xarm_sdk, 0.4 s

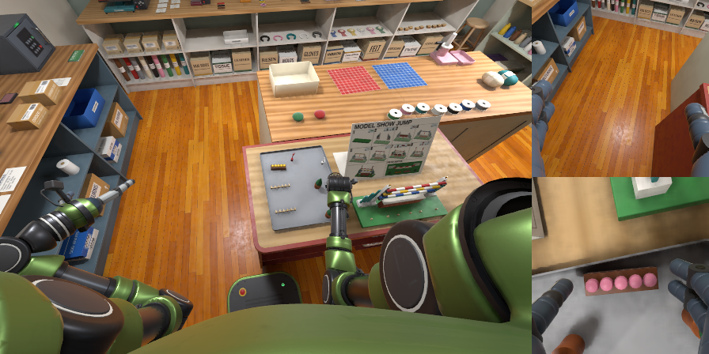R 459 -413 42, -7 -34 -94, -99 12 3, 96, tips 0 -57 146, 12 56 146, -12 56 147. L 419 400 408, 81 14 -58, 17 -98 0, 126, tips 0 75 145, 12 -74 147, -12 -74 147. Base. Camera 99 -10 904, 51 -8 -86, -16 -99 0
right.set_servo_cartesian([458.7, -413.0, 41.8, 178.1, -20.2, -96.4])
right.set_gripper_position(645)
right.move_thumb(0.0, -57.1, 145.8)
right.move_index(11.5, 55.8, 146.4)
right.move_middle(-11.5, 55.7, 146.5)
left.set_servo_cartesian([419.3, 399.8, 408.2, 179.9, -54.8, 10.2])
left.set_gripper_position(850)
left.move_thumb(0.0, 75.2, 145.4)
left.move_index(11.5, -74.1, 146.5)
left.move_middle(-11.5, -74.1, 146.5)
base.move(0.0, 0.0, 0.0)

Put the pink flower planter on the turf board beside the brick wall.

right.set_servo_cartesian([458.6, -412.5, 23.3, 178.2, -20.2, -96.4])
right.set_gripper_position(581)
right.move_thumb(0.0, -53.1, 145.8)
right.move_index(11.5, 49.2, 146.4)
right.move_middle(-11.5, 50.7, 146.5)
left.set_servo_cartesian([419.5, 399.9, 408.2, 179.9, -54.8, 10.1])
